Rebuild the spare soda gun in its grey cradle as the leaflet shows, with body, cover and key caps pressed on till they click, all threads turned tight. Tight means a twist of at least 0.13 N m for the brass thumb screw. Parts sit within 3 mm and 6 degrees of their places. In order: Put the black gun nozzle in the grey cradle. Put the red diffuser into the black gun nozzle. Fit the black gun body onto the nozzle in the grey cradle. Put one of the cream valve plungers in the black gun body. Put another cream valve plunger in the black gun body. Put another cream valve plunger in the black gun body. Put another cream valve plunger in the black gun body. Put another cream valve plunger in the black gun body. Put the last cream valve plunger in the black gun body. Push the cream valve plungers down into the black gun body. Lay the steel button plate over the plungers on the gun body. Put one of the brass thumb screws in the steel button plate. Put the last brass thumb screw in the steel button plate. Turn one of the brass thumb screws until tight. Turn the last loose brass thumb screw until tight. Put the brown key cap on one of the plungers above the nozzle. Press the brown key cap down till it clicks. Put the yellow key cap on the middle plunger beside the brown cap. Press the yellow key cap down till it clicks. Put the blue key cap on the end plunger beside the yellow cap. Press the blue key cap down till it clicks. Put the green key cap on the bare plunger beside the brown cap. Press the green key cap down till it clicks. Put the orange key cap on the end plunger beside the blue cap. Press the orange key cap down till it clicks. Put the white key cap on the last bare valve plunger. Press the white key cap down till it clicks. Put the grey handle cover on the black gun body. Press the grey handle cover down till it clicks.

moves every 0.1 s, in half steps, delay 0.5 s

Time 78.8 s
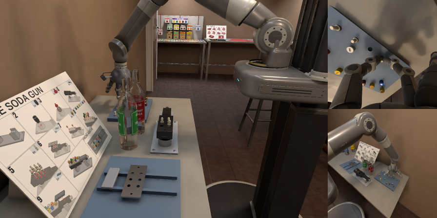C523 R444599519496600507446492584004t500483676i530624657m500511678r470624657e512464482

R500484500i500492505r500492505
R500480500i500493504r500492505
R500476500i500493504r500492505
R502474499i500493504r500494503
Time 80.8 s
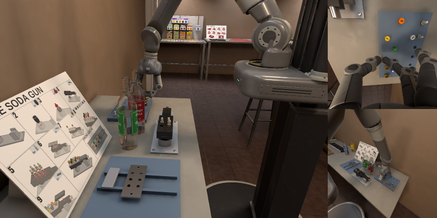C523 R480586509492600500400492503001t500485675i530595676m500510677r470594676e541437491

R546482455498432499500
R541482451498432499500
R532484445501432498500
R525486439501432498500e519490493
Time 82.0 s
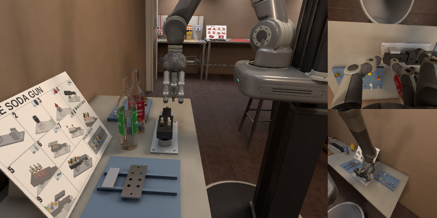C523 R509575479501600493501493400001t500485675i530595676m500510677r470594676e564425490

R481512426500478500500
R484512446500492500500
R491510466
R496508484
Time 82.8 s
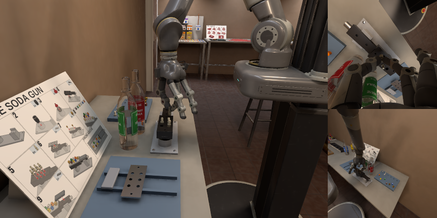C523 R504577446506600496567493426001t500485675i530595676m500510677r470594676e549429484

hold
hold
hold
R502504501497500503500
R504508499496500507500
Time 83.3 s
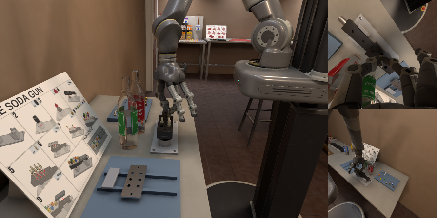C523 R504578444506600495567493426001t500485675i530595676m500510677r470594676e547430484

R504508499496500507500
R502508499
R500510500
R499512502
R500512500
R500514500
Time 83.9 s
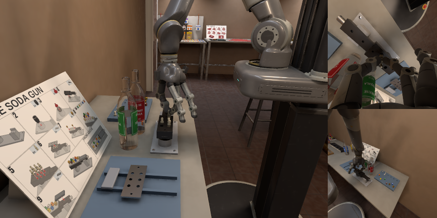C523 R504579444504600494567493426001t500485675i530595676m500510677r470594676e548430484

R500516500
R500516500
R500514500
R500512500
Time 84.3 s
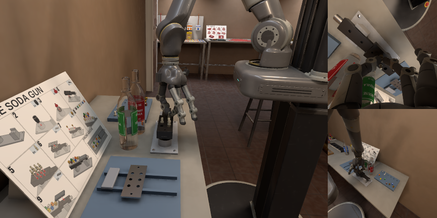C523 R504581444502600493567493426001t500485675i530595676m500510677r470594676e547431484

hold
hold
R500504500t500508497m500488495
R500500500t500499500m500499500
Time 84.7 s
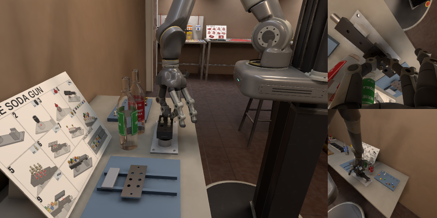C523 R504583444502600493567493426001t500485675i530595676m500510677r470594676e544432484

R500498500t500498500m500501500
R500494500t500497500m500502500
R500488500t500497500m500503500
R500482500t500493500i500508496m500508500r500509496
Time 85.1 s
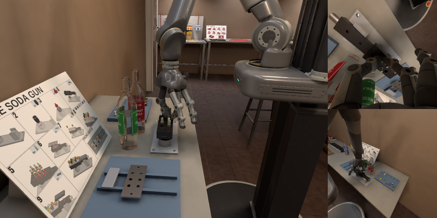C523 R504584444502600493567494426001t500485675i530595676m500510677r470594676e544432484

R502480501i500519490m500508500r500519490
R503480503t500496501i500520488
R506480516i500517488r500516489
R511480534i500512491r500513490
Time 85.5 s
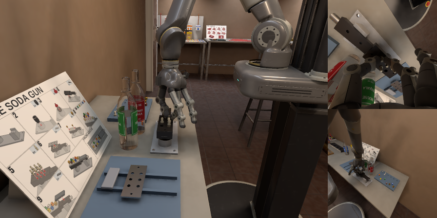C523 R504583444502600493567493426007t500482675i530595676m500513678r470594676e544432484

R514484562i500509493m500501500r500511492
R507486585
R496488596r500503498
R482488601i500503497
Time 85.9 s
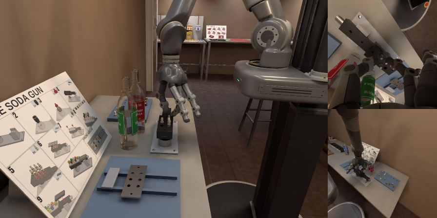C523 R505579445502600493567494426020t500477675i530613666m500520678r470611667e548430484

R472488600
R463490596
R453492593
R447492587502504499500r500501499
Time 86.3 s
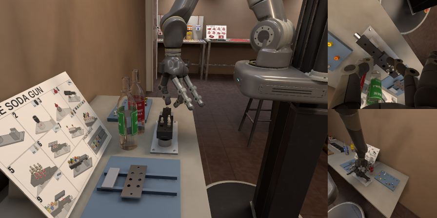C523 R506575460502600493567493426021t500476676i530622659m500521678r470624657e557427489

R443494578502516499500
R445498564502528501500
R451502549502534501500
R456502538502534501500
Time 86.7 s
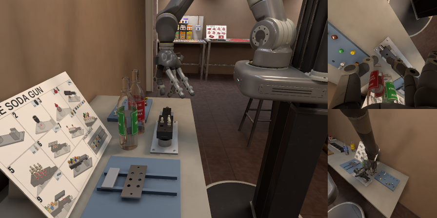C523 R500573482502600492568493427022t500476676i530622659m500521678r470624658e562429499

R456502531502534501500
R455504529501536498500r500502498
R453508526501536498500
R452510524502534501500
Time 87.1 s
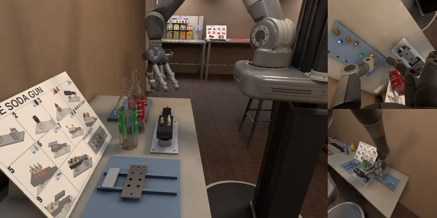C523 R489572497502600492559493419022t500476676i530622659m500521678r470623658e559435507

R451510518502534501500
R451512513500534500500
R450516509500534500500
R449518503500534500500
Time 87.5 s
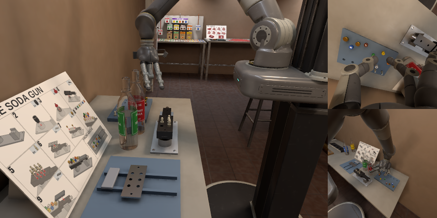C523 R479572504501600492534492406022t500476676i530622659m500521678r470623658e553439509

R451522497500534500500
R452524493500534500500
R454524487500534500500
R457528482501534502500
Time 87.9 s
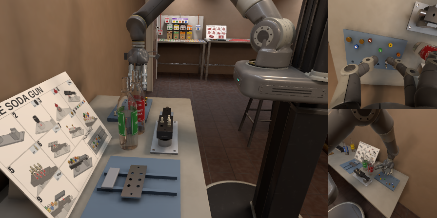C523 R466575509500600492504492400022t500476676i530622659m500521678r470623659e545445509

R456534473501532502500
R453540466500528500500
R462540465500518500500
R474534468
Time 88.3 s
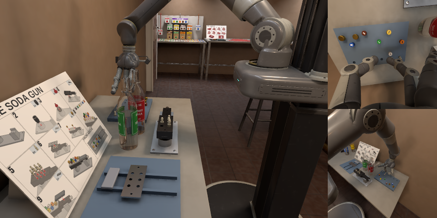C523 R455580508499600492477492403022t500476676i530622659m500521678r470623659e536451508

R487522480499502502500
R494514490
hold
R500502500
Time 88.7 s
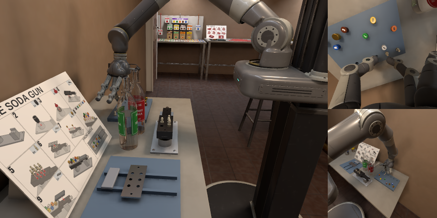C523 R446587503497600493457492410022t500476676i530622659m500521678r470623659e526458504

hold
R500500500
hold
hold
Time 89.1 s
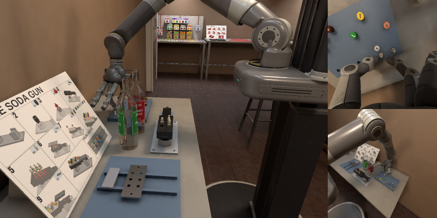C523 R442593498496600492454492412022t500476676i530622659m500521678r470623659e522463502

hold
R500510500t500505500i500502498m500496500r500502498e498508506
R502522501e496514507
R502526501t500505500m500496500e495514505
R502520501t500505500i500503497m500495500e493510502
R500512500t500505500e496506501
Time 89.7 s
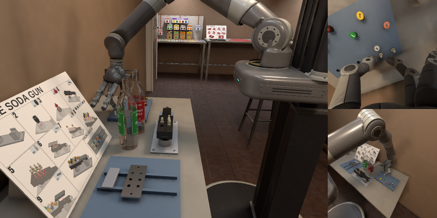C523 R442593498496600492454492412022t500476676i530622659m500521678r470623659e522463502

R500508500t500505500m500495500e498506501
R500506500t500505500m500495500e499504502
Rt500501500m500499500e500502500
Rt500506497i500502498m500491496r500501499
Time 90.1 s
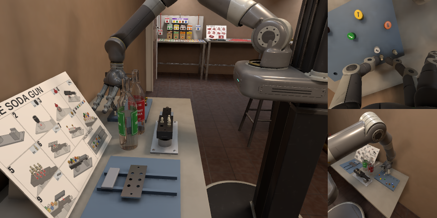C523 R442597498496600492454492412014t500481676i530621660m500518678r470622659e521465503

R500502500t500512494i500499501m500481491r500498502
Rt500516492i500495504m500475487r500494505
Ri500493505r500492506
R500498500t500515493i500492506m500475488r500492506
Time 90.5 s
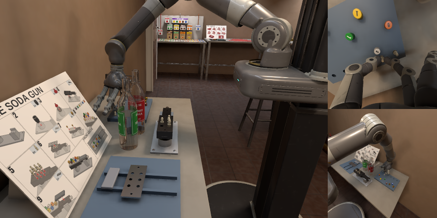C523 R442599498496600492454492412005t500485676i530621660m500514678r470622660e520466503

R500494500i500492505r500494504
R500490500i500492505r500498501
R500484500
R500480500i500493504r500502498
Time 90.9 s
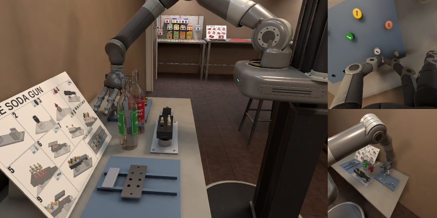C523 R442599498496600492454492412002t500487675i530618663m500512677r470619662e520467503

R500476500i500493504
R502472499
R504462495i500496502
R507448490
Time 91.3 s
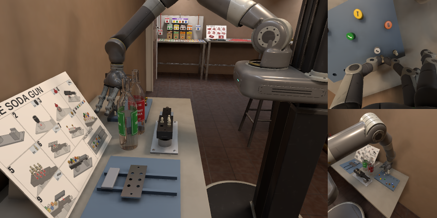C523 R442598498496600492454492412001t500487675i530608670m500512677r470606672e521466503

R514426481
R520410474i500498501
R527404470
R532406467
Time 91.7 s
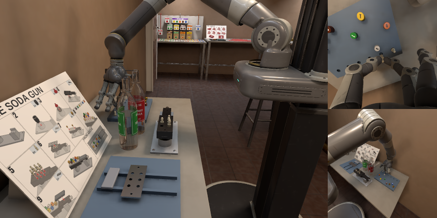C523 R442593498496600493454492412001t500487675i530601674m500512677r470602674e522463502

R535406464501500498500
R540408461
R543412458
R548418455
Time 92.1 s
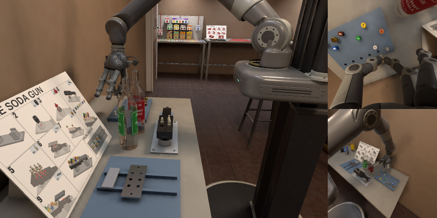C523 R446575493496600493454491412001t500487675i530598675m500512677r470602674e529452499

R553422450499498498500
R556428447499494498500
R559440444499484498500
R559454446499472498500
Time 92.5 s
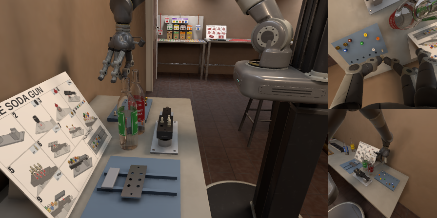C523 R453556486496600493454492412001t500487675i530597676m500512677r470602674e541437491

R554468449501466498500
R551482452501464498500
R549496451499464498500
R547506451499464498500
